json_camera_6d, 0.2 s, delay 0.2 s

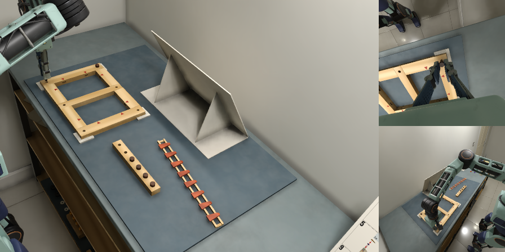R -544 -202 1463, -10 73 68, -60 -59 54, 15. Base. Camera 974, 10 -73 -68
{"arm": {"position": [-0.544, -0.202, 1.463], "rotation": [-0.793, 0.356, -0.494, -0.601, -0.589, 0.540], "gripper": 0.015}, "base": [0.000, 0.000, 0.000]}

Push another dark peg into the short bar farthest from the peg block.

{"arm": {"position": [-0.545, -0.195, 1.470], "rotation": [-0.793, 0.357, -0.493, -0.601, -0.588, 0.542], "gripper": 0.009}, "base": [0.000, 0.000, 0.000]}
